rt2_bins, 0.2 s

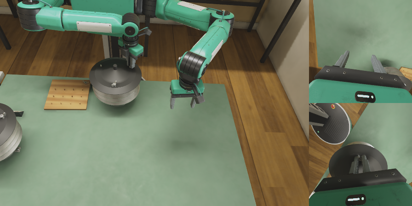R 421 195 202, 0 1 -100, 58 82 0, 12. L 654 437 243, 0 1 -100, 22 -98 -1, 70. Camera 1215 336 945, -62 -1 -79, -11 99 8

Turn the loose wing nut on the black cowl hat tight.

0 128 128 128 127 130 39 255 128 128 128 128 128 128 92
